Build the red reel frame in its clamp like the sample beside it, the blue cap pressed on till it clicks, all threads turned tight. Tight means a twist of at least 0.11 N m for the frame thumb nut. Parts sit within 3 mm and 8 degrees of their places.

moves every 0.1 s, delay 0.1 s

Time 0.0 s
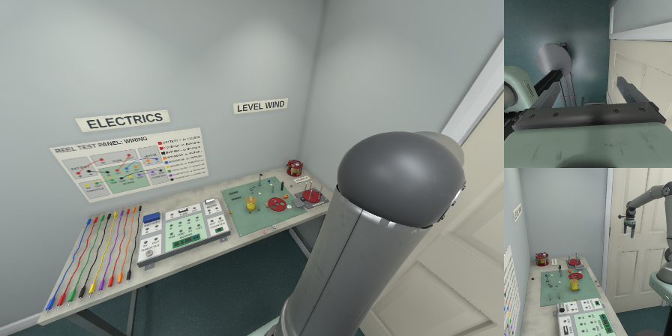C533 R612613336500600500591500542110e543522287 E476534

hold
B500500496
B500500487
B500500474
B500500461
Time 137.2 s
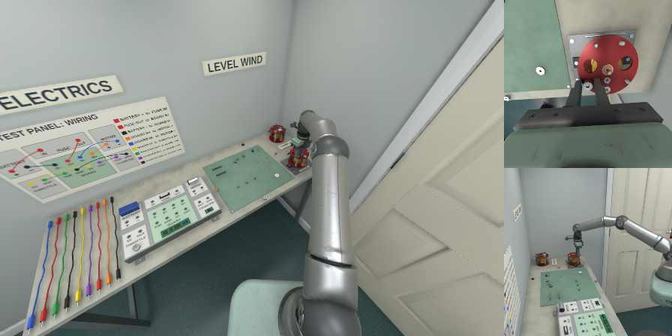C545 R570652431500600500569500573023e562573343 E502545

R500500500500445500500
R500500500500445500500
R500500500500447500500
R500500500500453500500
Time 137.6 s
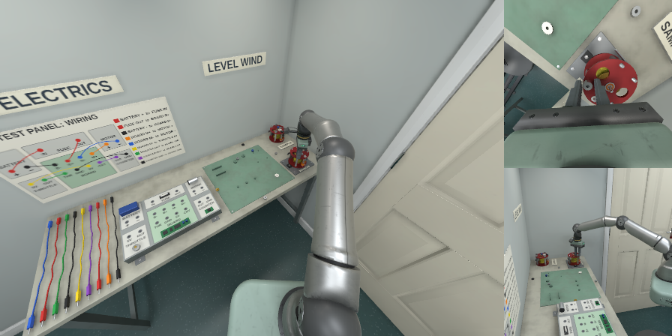C545 R570652431500600500502500600023e565573343 E502545

R500500500500463500500
R500500500500479500500
R500500500500493500500
hold
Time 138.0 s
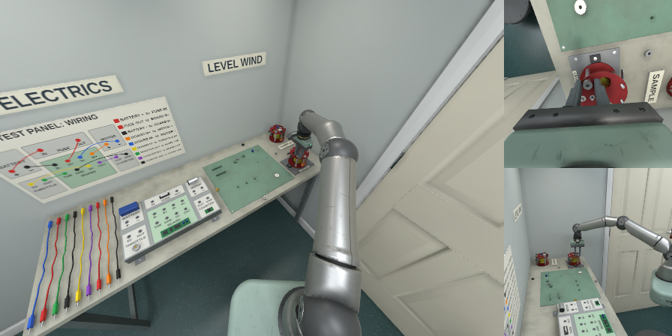C545 R570652431500600500450500586023e567574343 E502545

hold
R500501500501515500477
R500501500500532500500
R499500500500544500500
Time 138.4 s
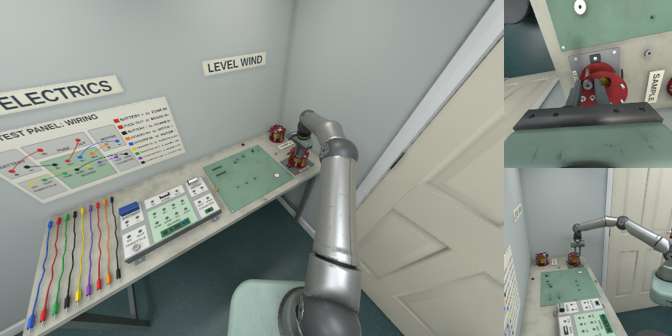C545 R570652431500600500457500590016e567573343 E502545

R499500500500551500500
R499500500500555500500
R499500500500555500500
R499500500500555500500
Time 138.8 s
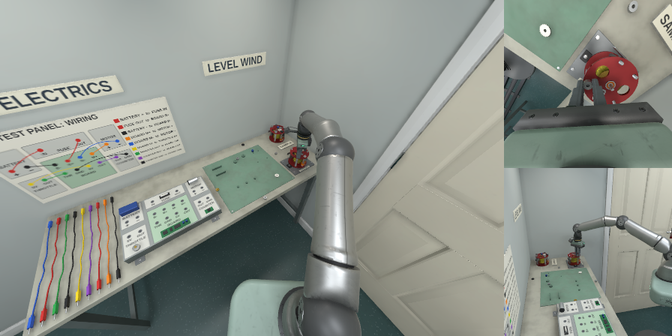C545 R570652431500600500529500596015e563573343 E502545

R499500501500555500500
R500500501500555500500
R500500501500555500500
R500500501500555500500
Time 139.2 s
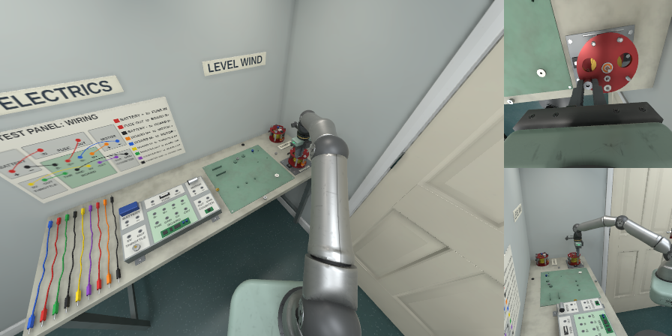C545 R570652431500600500595500533015e559572344 E502545

R500500501500555500500
R500500501500555500500
R500500501500555499500
R501500501500556499500
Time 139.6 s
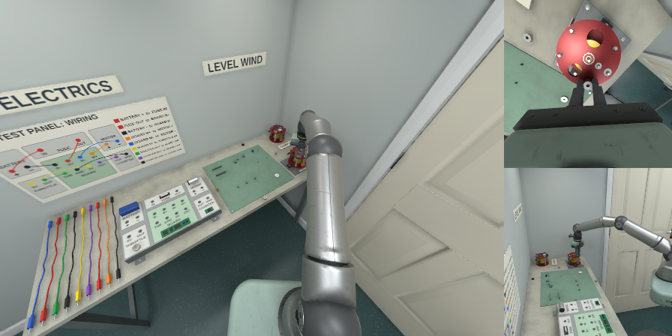C545 R570652431499600499587500451015e555572345 E502545

R501500501500555500500
R501500501501555500500
R501500501500555499500
R501500501500555499500
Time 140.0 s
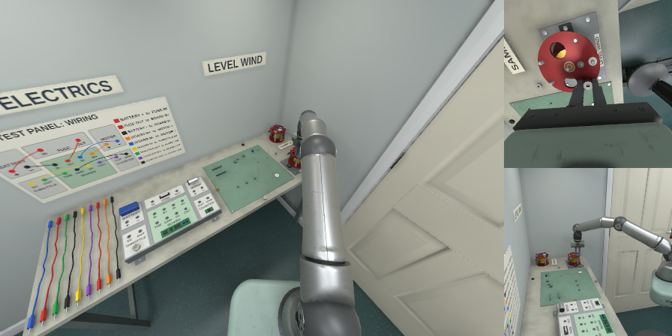C545 R570652431499600500532500405015e552572345 E502545

R501500500500555499500
R501500500500555500500
R501500500500554500500
R501500500500547499500
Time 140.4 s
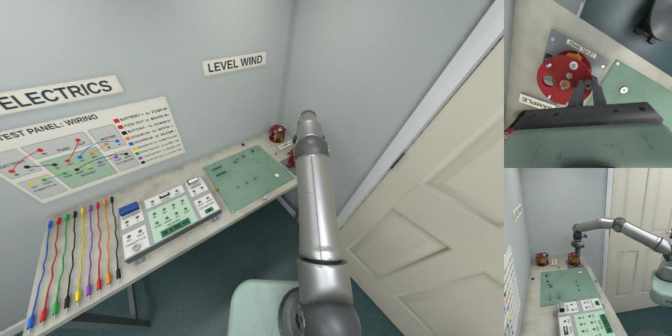C545 R570652431499600500442500418015e547574346 E502545

R501500500500537499500
R501500499500521500500
R501500499500505500510
R501500499500486500508
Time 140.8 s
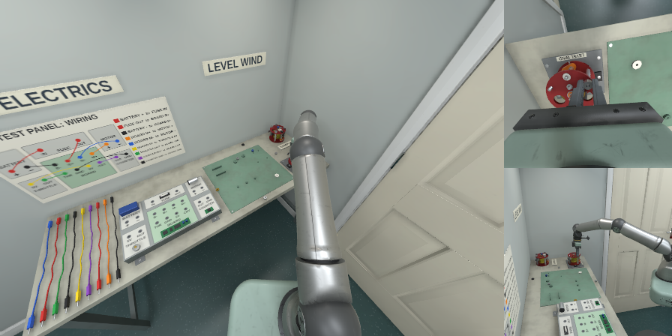C545 R570653431500600500412500452015e546574346 E502545

R500500500500470500500
R500500500500457500500
R499500500500448500500
R500500500500445500500
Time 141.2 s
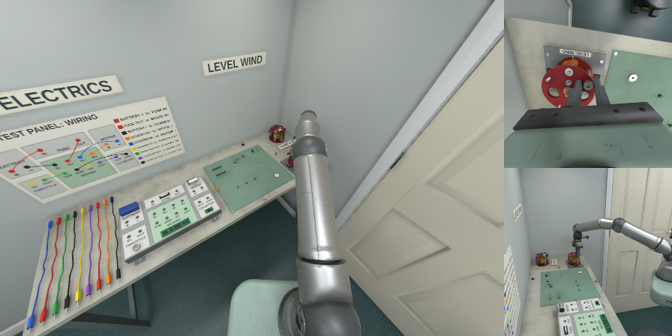C545 R570653431500600500447500415023e548573345 E502545

R500500500500445500500
R500500500500445500500
R500500500500445500500
R500500501500445500500
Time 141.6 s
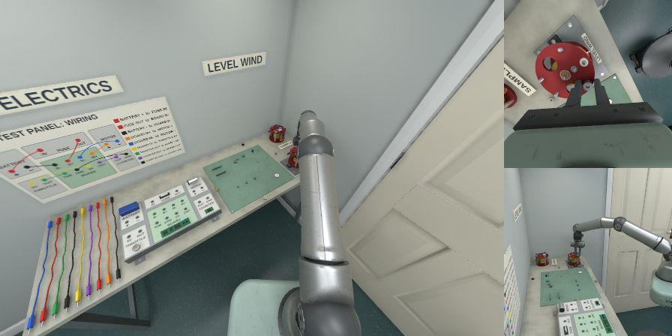C545 R570653431500600500528500404023e552573345 E502545

R500499500500445500500
R500500500500445500500
R500500500500445500500
R500501500500445500500
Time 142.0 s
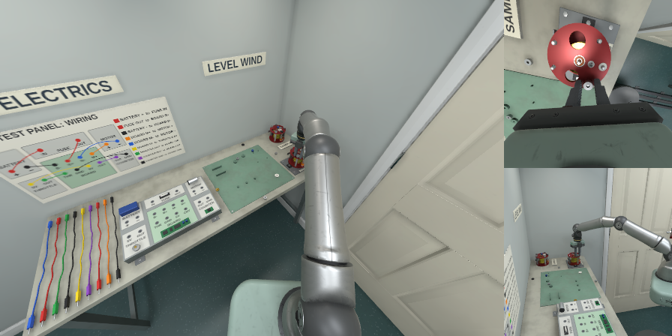C545 R570652431500600500585500447023e555572344 E502545

R500500500500445500500
R500500500500445500500
R500500500500445500500
R500500499500445500500
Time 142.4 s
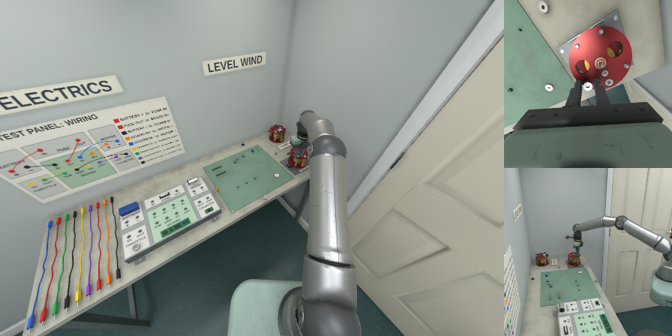C545 R570652431500600500596500528023e559572344 E502545

R500500499500445500500
R500500500500445500500
R500500501500445500500
R500500501500445500500
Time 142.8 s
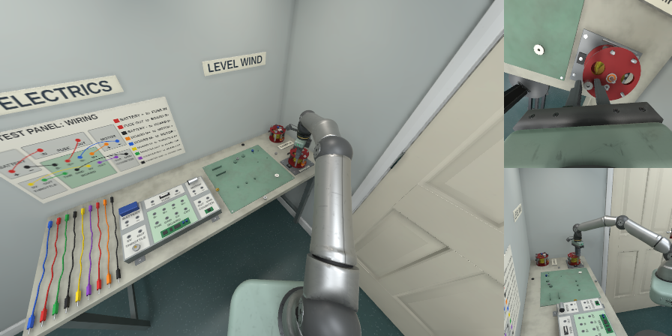C545 R570653431500600500533500594023e564573343 E502545

R500500500500447500500
R500500499500453500500
R500500499500463500500
R500500500500479500500
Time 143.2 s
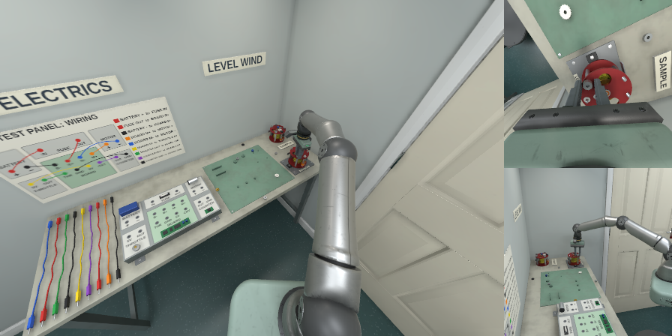C545 R570652431500600500466500594023e567574343 E502545

R500501500500493500500
hold
R500500500
R500499501500503500477
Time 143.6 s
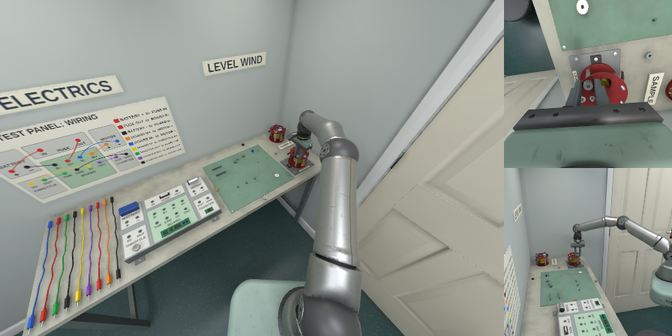C545 R570653431500600500449500586023e567574343 E502545

R500500500500515500500
R500500500500530500500
R500500500500543500500
R500500500500551500500
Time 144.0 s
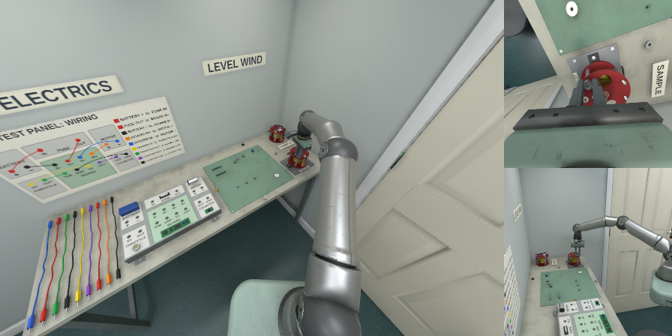C545 R570652431500600500479500598015e566573343 E502545

R500500500500554500500
R500500500500555500500
R500500500500555500500
R500501501500555500500
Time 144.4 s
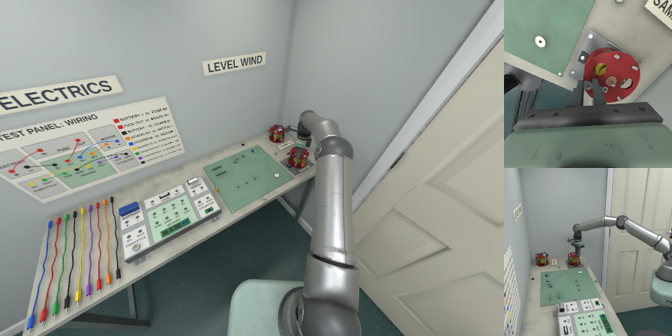C545 R570652431500600500548500588015e563572343 E502545

R500501501500556500500
R500501501500555500500
R500501501500555500500
R500501501500555500500
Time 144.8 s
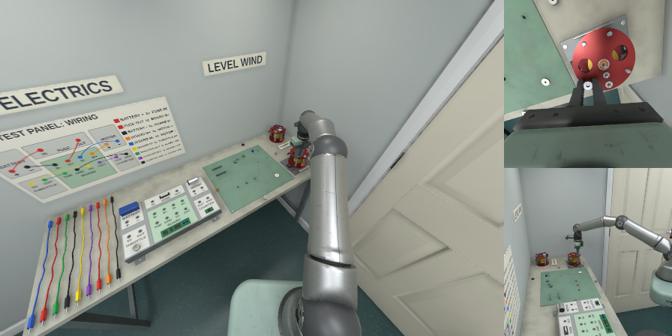C545 R570653431500600500597500523015e559572344 E502545

R500501501500555500500
R500501501500555500500
R501501501500555500500
R501501501500555500500
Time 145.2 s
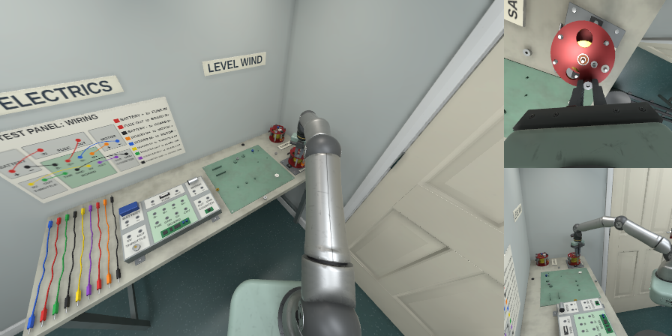C545 R570653431500600500575500434015e554572345 E502545

R501501501500555500500
R501501501500555500500
R501501500500555500500
R501501500500556500500
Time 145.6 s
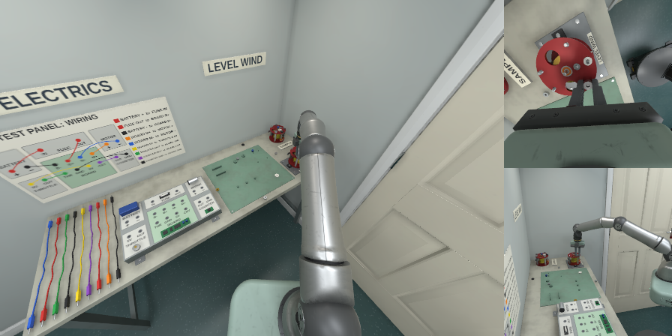C545 R570653431500600500512500401015e551573345 E502545

R501501500499556500500
R501501500499554500500
R501501500500547499500
R501501500500537499500
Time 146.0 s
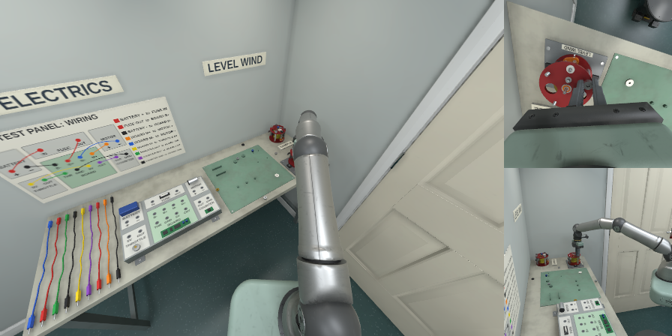C545 R570653431499600500434500425015e547574346 E502545

R501501500500521500500
hold
hold
R501501500500485500510
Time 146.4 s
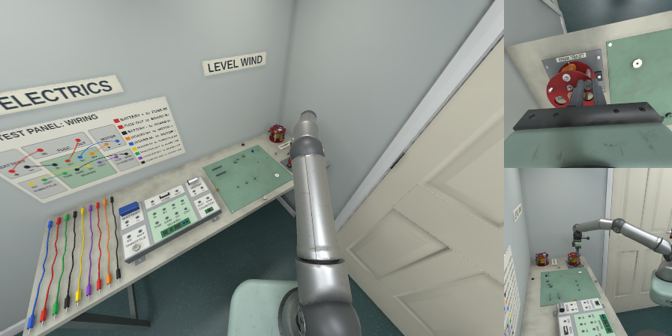C545 R570653431500600500412500452015e546574346 E502545

R501501500500469500508
R500500500500457500500
R498499500500450500500
R499499500500447500500
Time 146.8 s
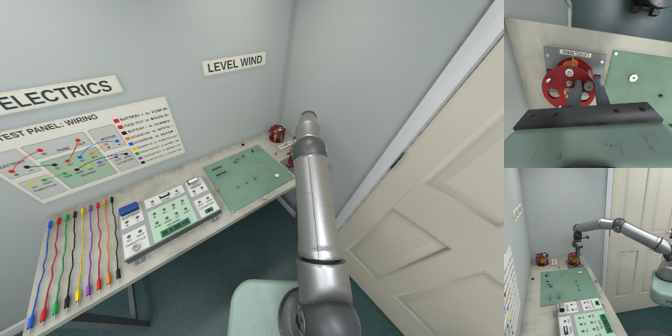C545 R570653431500600500438500422023e548574346 E502545

R500500500500447500500
R500500500500447500500
R500500500500448500500
R500500500500455500500
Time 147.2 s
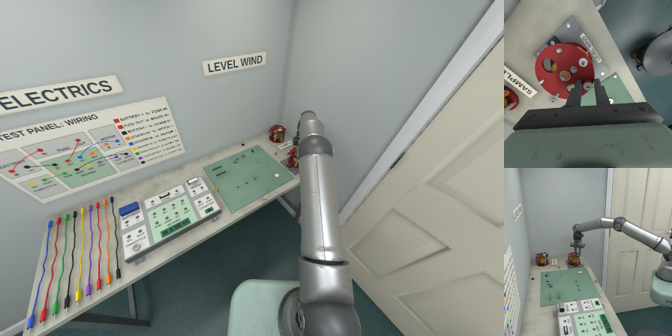C545 R570653431500600500523500403023e552573345 E502545

R501500500500464500500
R500500500500479500500
R500500500500493500477
R500500500
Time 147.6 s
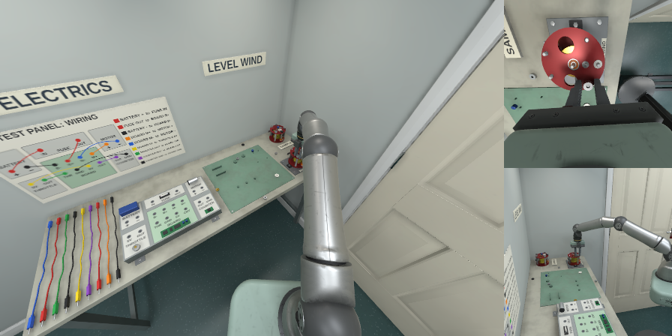C545 R570653431500600500562500422023e554572345 E502545

hold
hold
R500500500500503500500
R500500500500515500500
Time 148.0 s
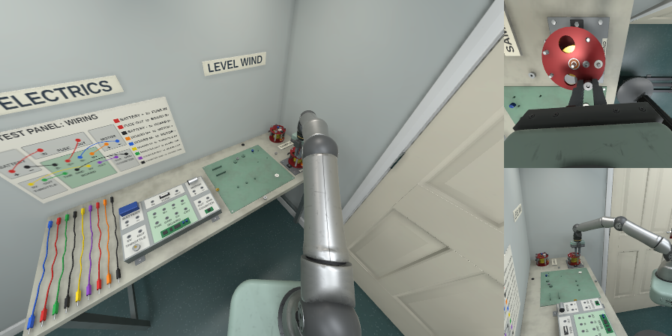C545 R570653431500600500561500421016e554572345 E502545

R500500500500529500500
R500500500500541500500
R500500500500549500500
R500500500500553500500
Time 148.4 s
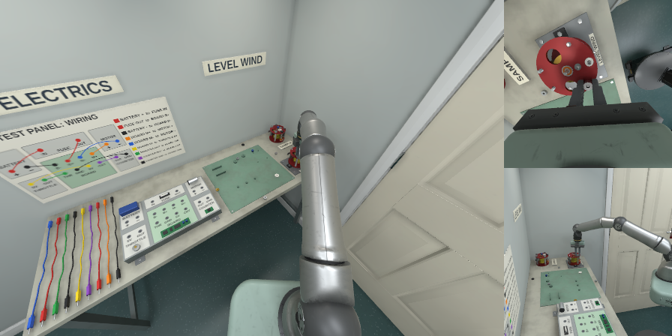C545 R570653431500600500518500402016e552573345 E502545

R500500500500554500500
R500500500500554500500
R500500500500551500500
R500500500500537500500
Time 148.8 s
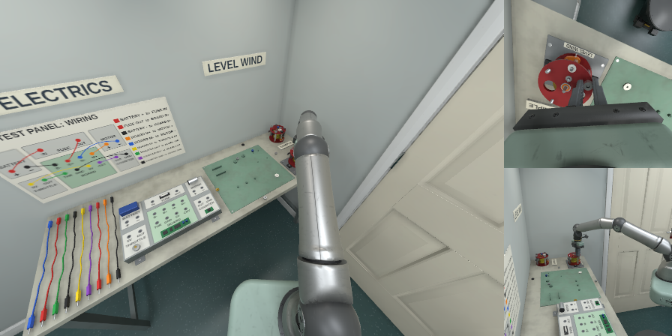C545 R570653431499600500434500424016e547574346 E502545

R500500500500520500500
R500500500500513500500
R500500500500512499500
R500500500500512500500
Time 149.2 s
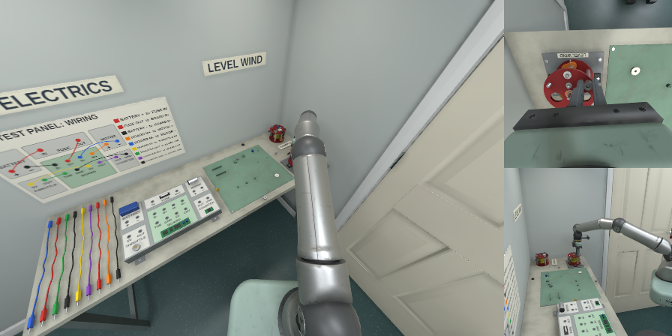C545 R570653431500600500418500443016e546574346 E502545

R500500500500512500500
R500500500500508500500
hold
hold
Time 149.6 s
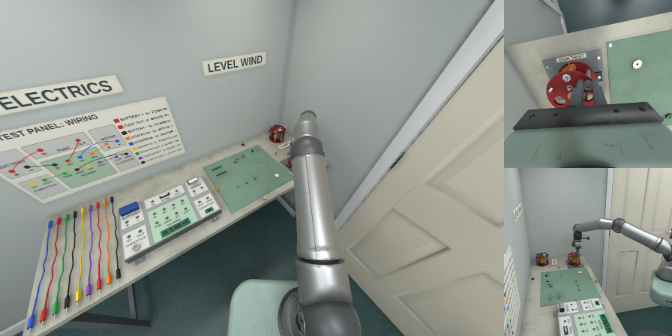C545 R570653431500600500412500452016e546574346 E502545

R500500500500501500510
R500500500500500500507
R500500500500500500500
hold
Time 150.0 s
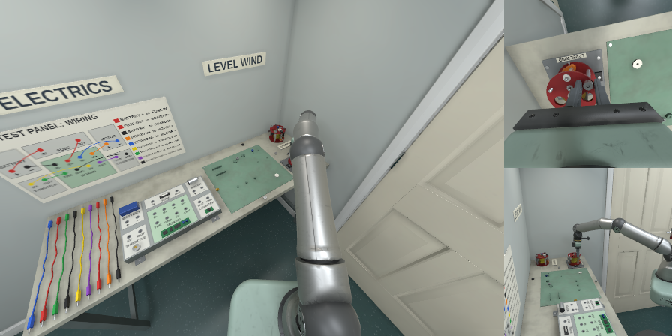C545 R570653431500600500412500452023e546574346 E502545

R500499500
R500492500
R498485501500498500500
R484487504503488498500
R468495508505477496500e476488494
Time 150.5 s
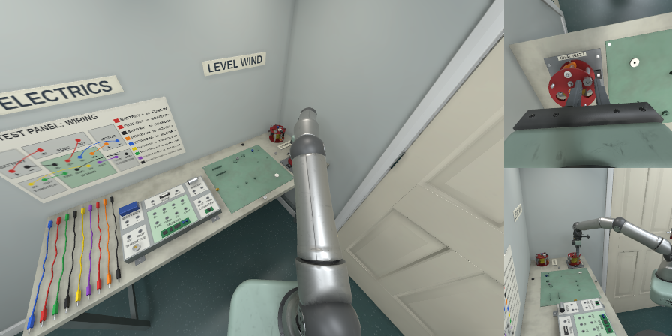C545 R567648432501600502416502446023e544572345 E502545

R457501510506469495500e471490494
R454507511506466494507
R453509511506466492500
R452509511506466491500
